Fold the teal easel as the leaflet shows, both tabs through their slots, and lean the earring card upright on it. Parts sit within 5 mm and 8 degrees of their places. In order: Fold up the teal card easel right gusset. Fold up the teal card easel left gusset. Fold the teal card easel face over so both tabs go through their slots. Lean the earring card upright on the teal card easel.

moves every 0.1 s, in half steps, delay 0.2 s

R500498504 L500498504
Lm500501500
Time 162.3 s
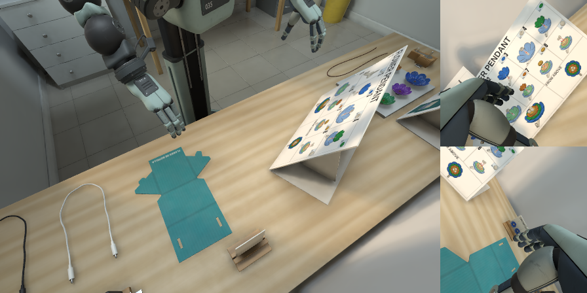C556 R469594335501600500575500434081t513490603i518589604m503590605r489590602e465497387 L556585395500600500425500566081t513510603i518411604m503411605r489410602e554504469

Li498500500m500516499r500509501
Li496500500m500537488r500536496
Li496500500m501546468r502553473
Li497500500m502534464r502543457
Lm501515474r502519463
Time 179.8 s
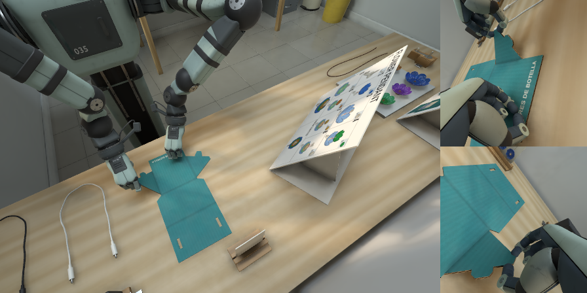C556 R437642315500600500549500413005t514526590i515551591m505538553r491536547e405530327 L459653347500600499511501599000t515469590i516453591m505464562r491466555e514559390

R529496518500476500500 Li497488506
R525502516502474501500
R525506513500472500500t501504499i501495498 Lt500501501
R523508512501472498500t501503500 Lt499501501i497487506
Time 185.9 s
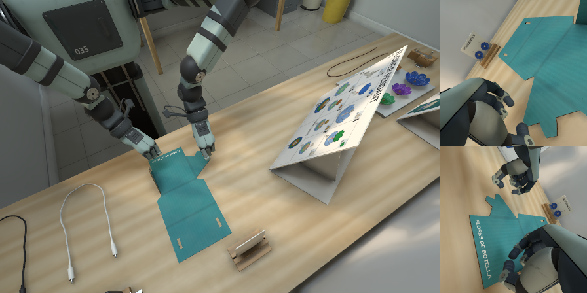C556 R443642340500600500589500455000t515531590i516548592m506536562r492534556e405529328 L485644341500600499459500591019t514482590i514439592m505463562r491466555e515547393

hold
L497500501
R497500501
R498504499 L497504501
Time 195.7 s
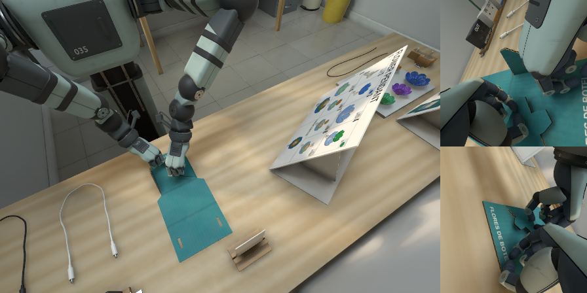C556 R443653340501600500589499454000t514531590i515548592m506536562r492534556e405543322 L464648329500600500523500597002t515469591i514445597m506464562r491466555e512552387

L546486525500474500500i501504497
L553490529500474500500i501506497
L551466523503474499500i501505497
L542442514501474498500i501504498
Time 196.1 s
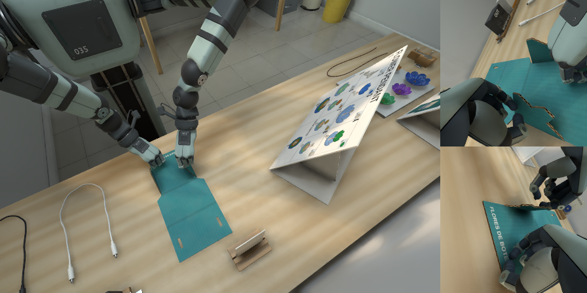C556 R443653340501600500589499454000t514531590i515548592m506536562r492534556e406543322 L473642333500600499505501600001t515469590i514447595m506464562r491466555e515547394

L524456506500484500500
L507484504500494500500
L500498500
hold
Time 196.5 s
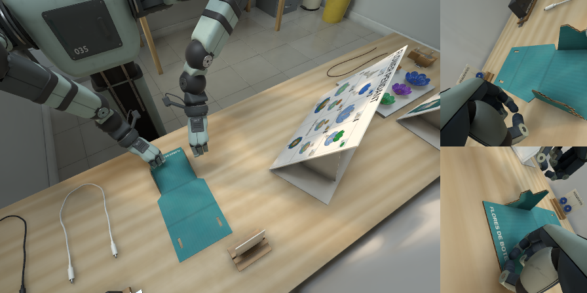C556 R443653340501600500589499454000t514531590i515548592m506536562r492534556e406543322 L482634337500600500488500599000t515469590i515452592m506464562r491466555e517540401

L496500498500498500500
Ri497512507 L483500493500486500500e484498466
L468498487501474498500e465490435
L462498482501468498500
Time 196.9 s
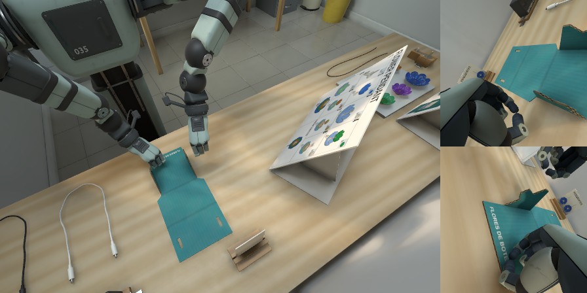C556 R443653340501600500589499455000t514531590i515548592m506536562r492534556e406543322 L482634337500600500487500599000t515469590i516452592m506464562r491466555e517540401

L462498482501466498500
L467500485500466500500
L473506487500468500500
L480522491500478500500
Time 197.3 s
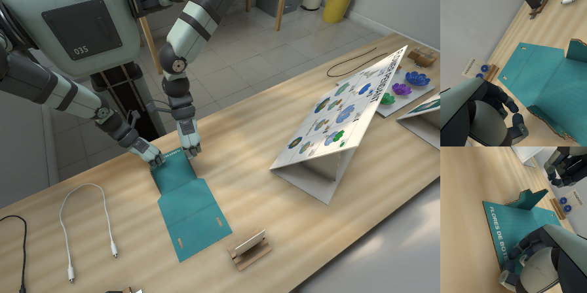C556 R443653340501600500589499454000t514531590i515548592m506536562r492534556e406543322 L475633334500600500466500594000t515469590i516452592m506464562r491466555e507537385

L484534491
L496528498
L506514506
L511504506
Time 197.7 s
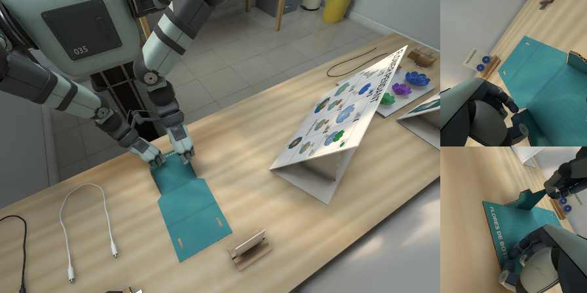C556 R443653340501600500589499454000t514531590i515548592m506536562r492534556e406543322 L470637332500600500452500588000t515469590i516452592m506464562r491466555e497539374

L507500504
hold
hold
L499500502
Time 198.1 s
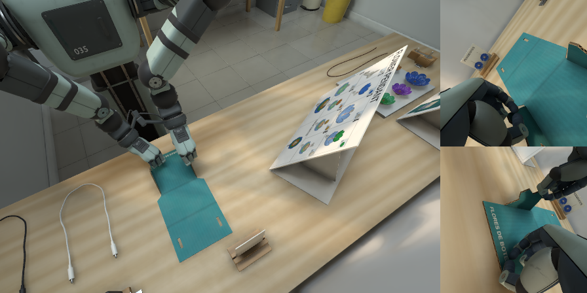C556 R443653340501600500589499455000t514531590i515548592m506536562r492534556e406543322 L471639332500600500452500588000t515469590i516452592m506464562r491466555e498541374

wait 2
L495496497
L491486495
L493460496
L496442500e500462516
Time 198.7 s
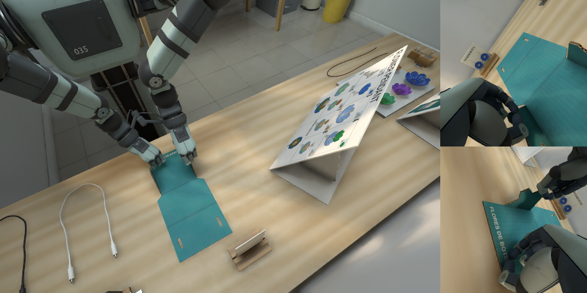C556 R443653340501600500589499455000t514531590i515548592m506536562r492534556e406543322 L471639332500600500452500588000t515469590i516452592m506464562r491466555e498540374

L497456501
hold
hold
hold
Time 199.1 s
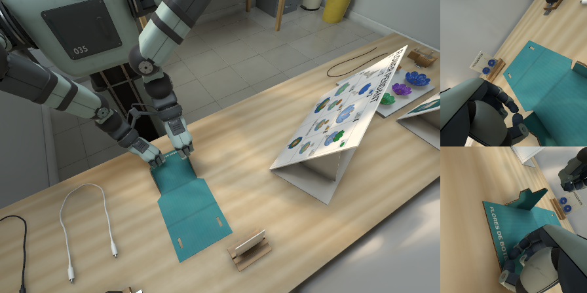C556 R443653340501600500589499455000t514531590i515548592m506536562r492534556e406543322 L470630332500600500452500588000t515469590i516452592m506464562r491466555e498534377

L500500500
hold
L501500498
hold
hold
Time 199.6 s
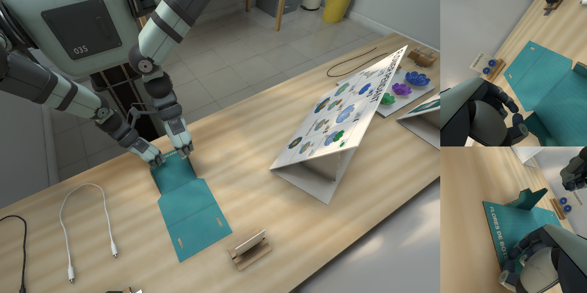C556 R443653340501600500589499455000t514531590i515548592m506536562r492534556e406542322 L470630332500600500452500588000t515469590i516452592m506464562r491466555e498534377

hold
Lt500501502i499499502m499500501
Lt500506507i499490509m499501508r500501504
Lt500519513i498476513m498491527r500499522
Lt499532512i501466509m498466539r498476543
Ri497511506 Lt499534506i502471503m498449532r498452541
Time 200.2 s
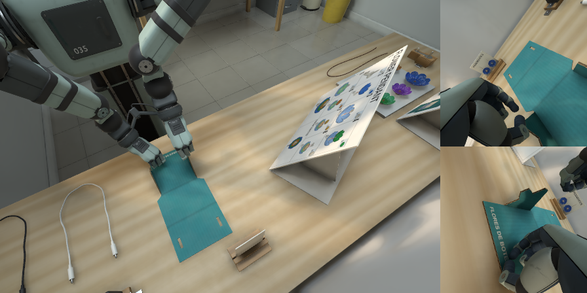C556 R443653340501600500589499455000t514531590i515548592m506536562r492534556e406543322 L470630332500600500452500588005t514473595i514446599m505465568r491467558e498534377

Lt500521501i504483499m500457515r498453523
Lt499510498r500470504
Lt499504499m501491499r500487499
Lm500497499r500491498
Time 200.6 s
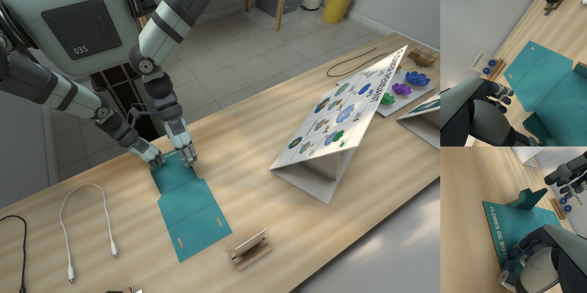C556 R443653340501600500589499455000t514531590i515548592m506536562r492534556e406543322 L470630332500600500452500588081t514507604i517411604m503415606r489422604e498534377

L503500477
L511502433498500499500
L515504401
L517510393
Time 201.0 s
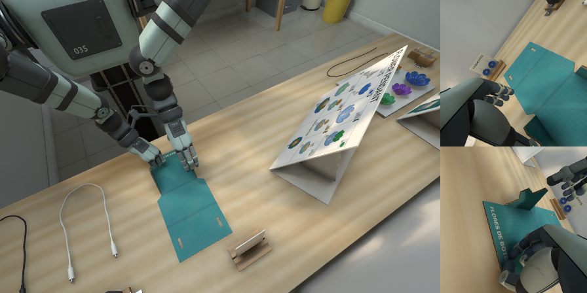C556 R443653340501600500589499455000t514531590i515548592m506536562r492534556e406543322 L471630328500600500452500588081t513510603i518411604m503411605r489411602e498534377

L517516393500502500500
L520524395
L523532399500500500500
L527540403502500501500
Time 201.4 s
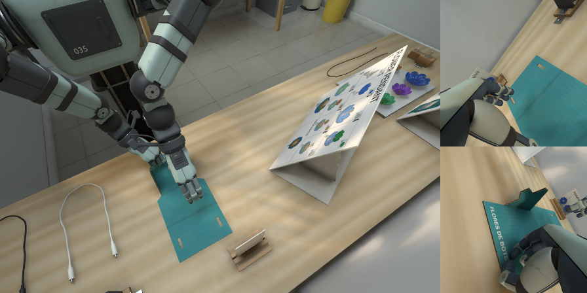C556 R443653340501600500589499455000t514531590i515548592m506536562r492534556e406543322 L475633305500600500453500588081t513510603i518411604m503411605r489410602e493539371

L529542413504500502500
L525536429
L515524456
L507512483500500500500
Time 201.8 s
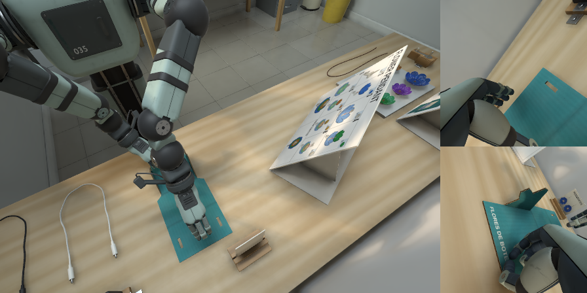C556 R443653340501600500589499455000t514531590i515548592m506536562r492534556e406543322 L481641285499600503453497588081t513510603i518411604m503411605r489410602e485551363

Rt501500500
L500500500
hold
hold
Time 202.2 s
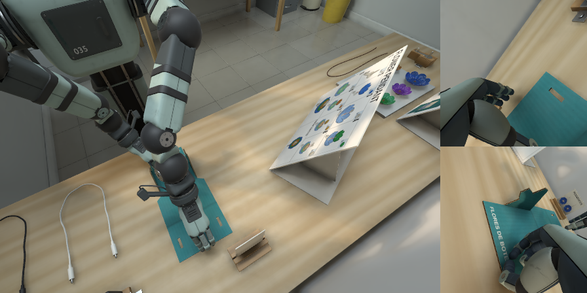C556 R443653340501600500589499455000t514531590i515548592m506536562r492534556e406543322 L482643281499600503453497588081t513510603i518411604m503411605r489410602e480556360

L503520504
Rt499500500 L504538505
L503536504
L501522503
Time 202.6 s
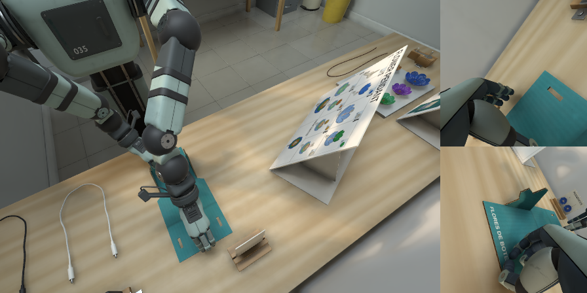C556 R443653340501600500589499455000t515531590i515548592m506536562r492534556e406543322 L483646282499600503453497588081t513510603i518411604m503411605r489410602e480558360

Ri497511507 L498510508
L493502512e512506504
L491500516e512500504
L491498516m500502501
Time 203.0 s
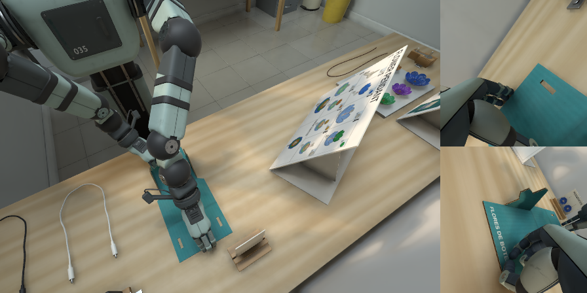C556 R443653340501600500589499455000t514531590i515548592m506536562r492534556e406543322 L482650282499600503453497588081t513510603i518410604m503409605r489410602e480561360

L495490513
L498480508m500505501
L497466505m500507501
L496454507m500508502
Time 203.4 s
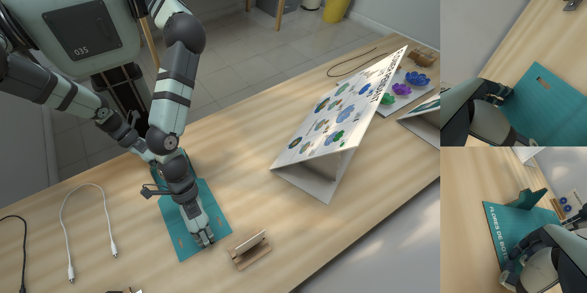C556 R443653340501600500589499454000t514531590i515548592m506536562r492534556e406543322 L481649285499600502453498588081t513510603i518411604m504405604r489410602e482559361

L493444512m500509502
L491436516m500510502
L488432523m500511502
L484430530m500512502
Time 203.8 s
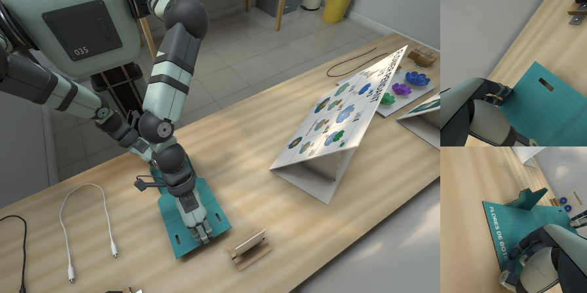C556 R443653340501600500589499455000t514531590i515548592m506536562r492534556e406543322 L481639286499600502453498588081t513510603i518411604m504405604r489410602e484552362

L481432535m500513502
L481438535e515458522
L494454511m499514501
L510474482m500514501
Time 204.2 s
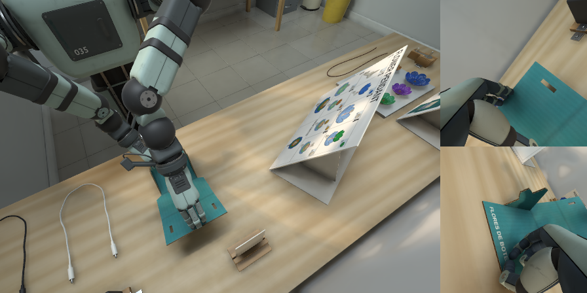C556 R443653340501600500589499455000t514531590i515548592m506536562r492534556e406543322 L478624291500600502453498588081t513510603i518411604m504406605r489410602e487540367

L524504463m500504500
Rt501500500 L534534459m500494500
L538566468m500492500
L537588477m500494499
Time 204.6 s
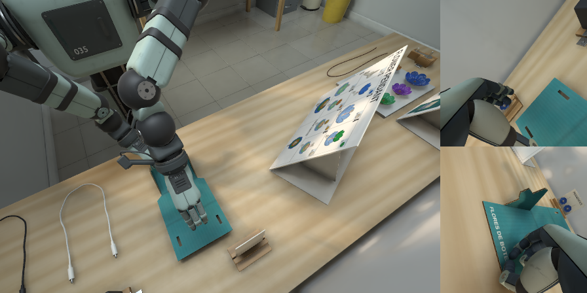C556 R443653340501600500589499454000t514531590i515548592m506536562r492534556e406543322 L481621287499600503453497588081t513510603i518411604m503418606r489410602e487538367

L533594490
L522584501
L512552504m500499500
hold
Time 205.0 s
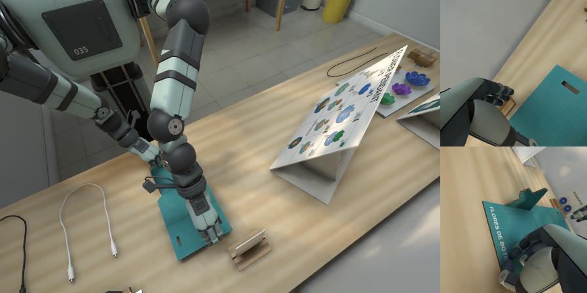C556 R443653340501600500589499454000t515531590i515548592m506536562r492534556e406542322 L488639284499600503453497588081t513510603i518411604m503411605r489410602e485552363

hold
hold
L501510503501500503500
L501520503503500504500
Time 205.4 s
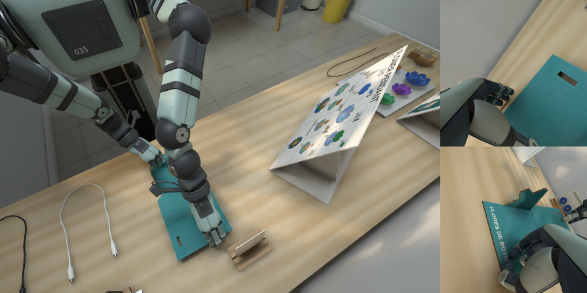C556 R443653340501600500589499454000t515531590i515548592m506536562r492534556e406543322 L489644284499600503453497588081t513510603i518411604m503410605r489410602e485556363

L498522504
L494514506
L495506509
L494498511
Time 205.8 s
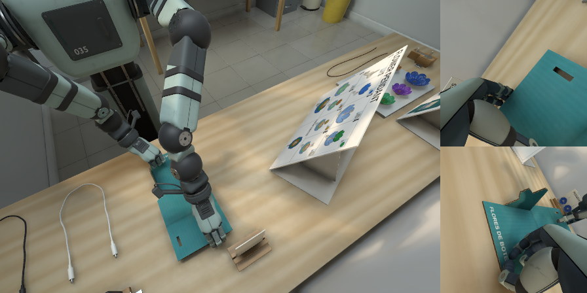C556 R443653340501600500589499454000t515531590i515548592m506536562r492534556e406543322 L489647284498600504453495588081t513510603i518411604m503410605r489410602e485558362

L493482512
Ri498512506 L493464512i500503501
L490448518501500498500i500504502
L487434525499500497500i500505502r501501501
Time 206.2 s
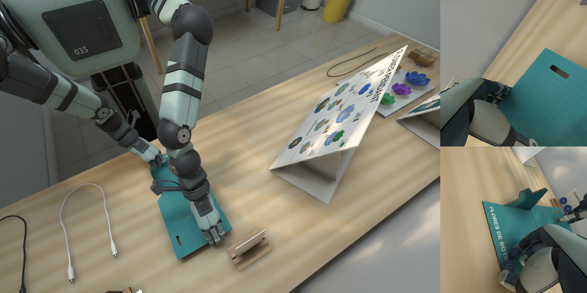C556 R443653340501600500589499455000t515531590i515548592m506536562r492534556e406542322 L488645286498600503453496588081t513510603i518407603m503410605r489409602e486557363

L480424537495500497500i500506502r501502501e527442526
L473418549495500497500i500507503m500502501
Ri497511507 L468418562i500508503
Rt499500501 L463424573500500500500t500499500i500509503
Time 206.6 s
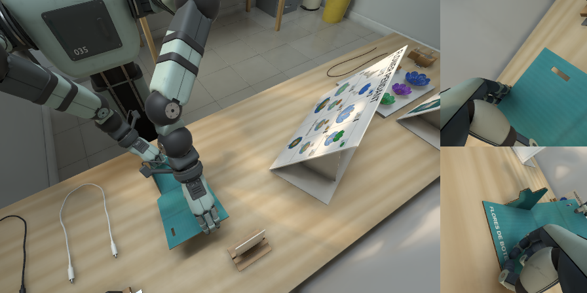C556 R443653340501600500589499455000t515531590i516548591m506536562r492534556e406543322 L485630291500600500452500588081t513510603i518407603m503409605r490408602e490545367

L457434584t500496501i500505502m500501500
L454446589t500492501r500502500
L459458580504500500500t500490501e504460530
Rt500499500 L464472571t500489500
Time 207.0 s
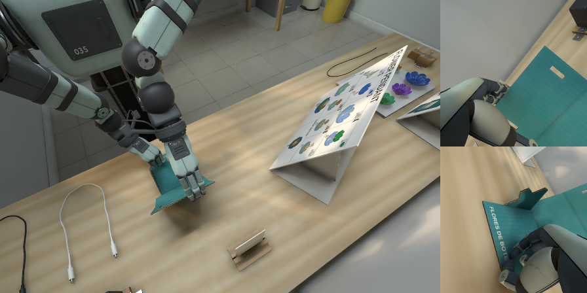C556 R443653340501600500589499455000t515532591i515548592m506536562r492534556e406543322 L477613306501600498452502588081t513508604i518406602m503410606r490409602e495530376

L463484573t500497501i499507503m500501500r500502501
L459492580t500488501i499513504m500505500r500503501
L459506585t500488501i499513504m500506501
L459514580t500489500i500509502m500505500
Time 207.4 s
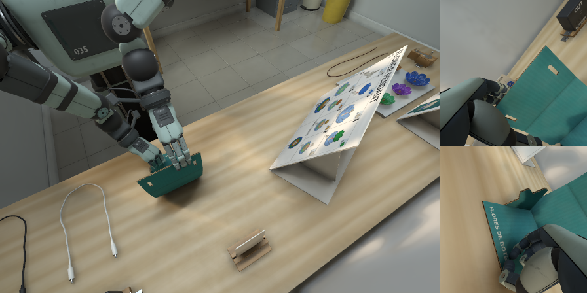C556 R443653340501600500589499455000t514531591i515548592m506536562r492534556e406543322 L469607321501600498453502588076t513498605i518409604m503411605r490411602e495521382

L461522577t500492499i500505501m500505500r500501500e471492482
L463528569t500507499i500502498m500511499r499513500e457490474
L469530558i501500497e444484474
L476528544i501499496r500510499
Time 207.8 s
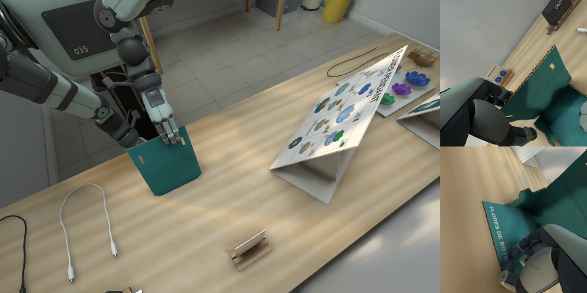C556 R443653340501600500589499455000t514531591i515548592m506536562r492534556e406543322 L460610338500600499453501588051t513485605i517424608m503418606r490414603e490517381

L487516525i500502496
Li500503499m500502500
Li500502501
Li500501502m500502500
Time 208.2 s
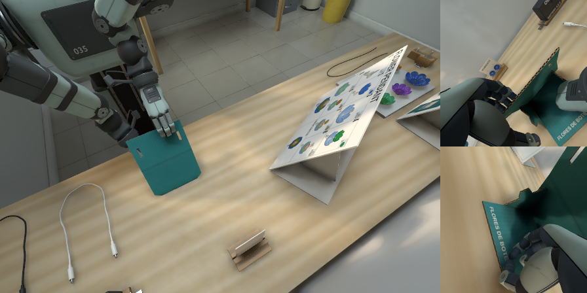C556 R443653340501600500589499455000t514531591i515548592m506536562r492534556e406543322 L456615346500600500453500588056t513494605i518426603m503426605r490427602e480516376

L503496495
Rt500501500 L515480467m500502501
L530464437
L539462419m500501500
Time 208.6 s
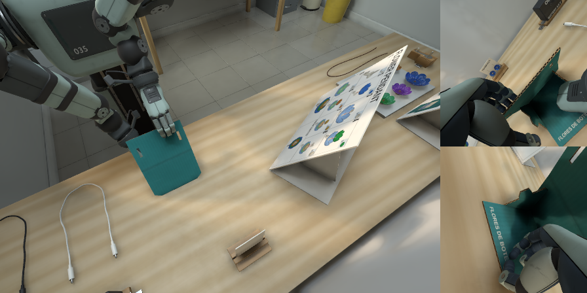C556 R443653340501600500589499455000t514531591i515548592m506536562r492534556e406543322 L456614345500600500453500588055t513494605i518427605m503427605r490427602e481515377

L542466414m500500499
L543474412
Rt500499500 L545480413
R496514500500506500500 L545484413e515524490
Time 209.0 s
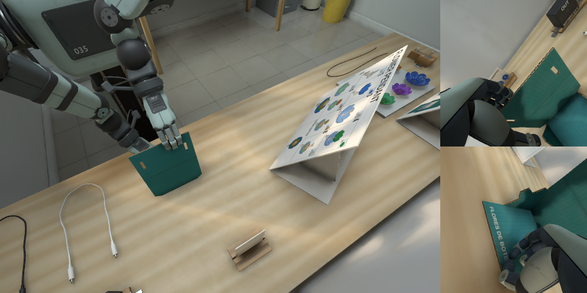C556 R443653340501600500589499455000t515532590i515548592m506536562r492534556e406543322 L465606327500600500453500588054t513494605i518427605m503428605r490427602e490515383

R495512502498512499500 L546482411
R495512502496516498500 L546482411
R495514502496518498500e508538498 L545484413
R495514502497518496500e504544493 L543494412
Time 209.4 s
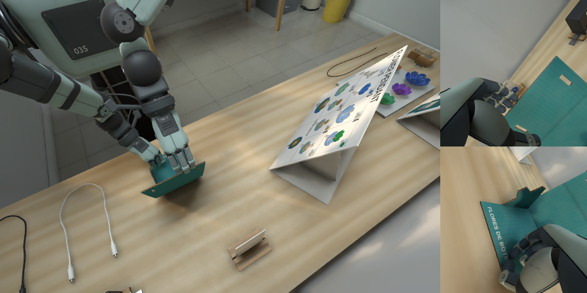C556 R443653340503600499586497450000t514531590i515548592m506536562r492534556e406543323 L476603308500600500452500588054t513494605i518427605m503428605r490427602e492520381

R495512502497516496500e506542497 L541510411
R496514500496516498500e517538507 L541530415
R496512500496516498500e519538508 L538546425
Ri498510506 L528562449
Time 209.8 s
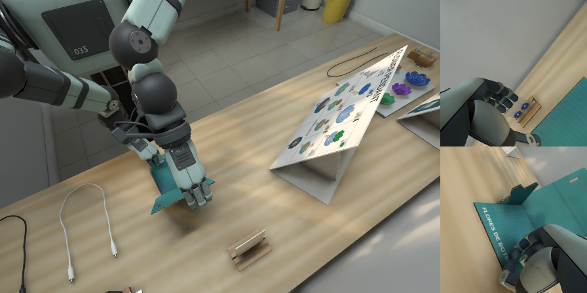C556 R443653340507600496579493440000t514531590i515548592m506536562r492534556e407549322 L485603289501600500453500588054t513494605i518427605m503428605r490427602e488526374

R497512501499504502500 L512568477
Rt501500501 L488540523
L468504562
L456482585
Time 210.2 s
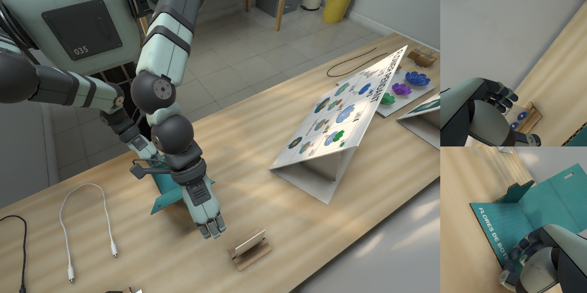C556 R443653340508600495576491435000t514531590i515548592m506536562r492534556e409553323 L490616281501600500453500588054t513494605i518427605m503428605r490427602e484538366

L451480594
Ri498509506 L450486596e526462539
L451494594e520472531
Rt501499502 L452508592e509480521
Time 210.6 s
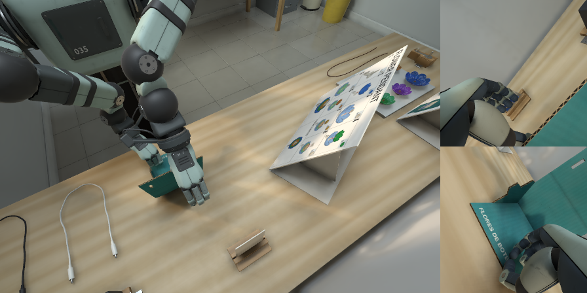C556 R443653340507600494576491435000t514532590i515549592m506536562r492534556e409553324 L480613299501600499452501588054t513494605i518427605m503428605r490427602e491529374

L452518588e501488510
Rt501498502i498508506 L458526577
L465528565
L472526555t499500499
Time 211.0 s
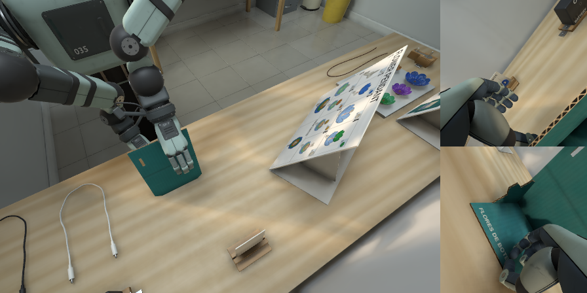C556 R443653340507600494576491435000t514532590i515549592m506536562r492534556e409553323 L470615318501600499453501588054t513494605i518427605m503428605r490427602e493525379

Ri498508505 L477524547
Rt501498501 L481526535
R495512502 L486530526t499503500
R491502504 L491526516t499506500
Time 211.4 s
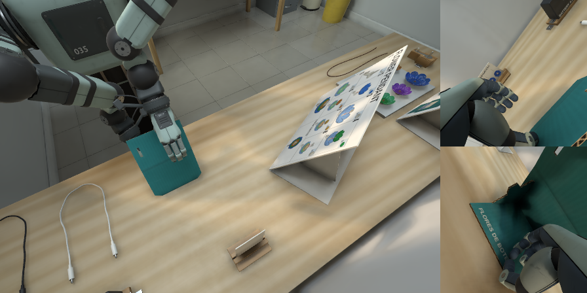C556 R443653340507600494576491435000t514532591i515548592m506536562r492534556e409553323 L464620329500600499453501588050t513490604i518427605m503428605r490427602e491525377

R481492510i498507504 L495520509
R450490516499490502500t500499500i498505503 L496516507t499508500
R427492522500478500500t499501499 L496516507
R436496513500480500500i501495497e463490468 L495512504t499506500
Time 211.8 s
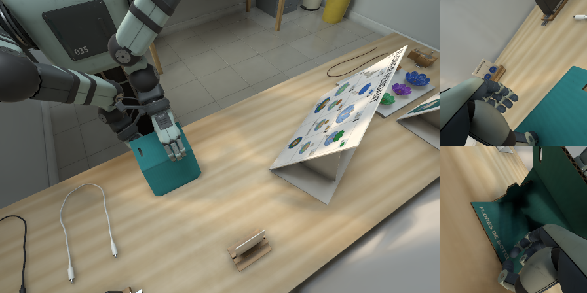C556 R440652341507600495576491436003t515530591i514554596m506536562r492534556e410553324 L463625332500600500452500588052t513492604i518427605m503428605r490427602e489527374

R458498498500488500500i501493496e455488462 L496510503t500504500
R471502491499492502500e451480469 L499508502t500502501
R475500491500492500500i501497498e461472476 L499508502
R475500496500492500500e474470488 L498508504t501501501
